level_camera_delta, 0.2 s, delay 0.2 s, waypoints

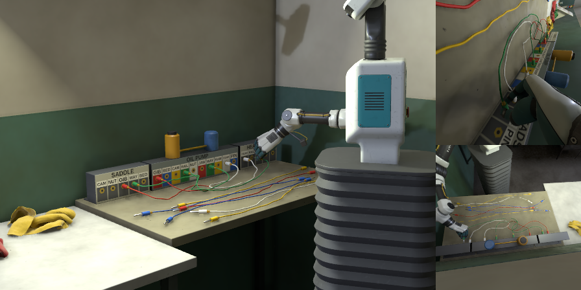R 175 568 2533, -37 71 60, -71 20 -67, 2, tips 15 34 125, 16 59 126, 7 44 66, -10 41 59, -22 40 53. Base. Camera 1442, 0 20 98, 100 1 0

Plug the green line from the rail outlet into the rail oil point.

R497500503500500500498t500507498i501491498m500500500r500500499l500500500 B500500500
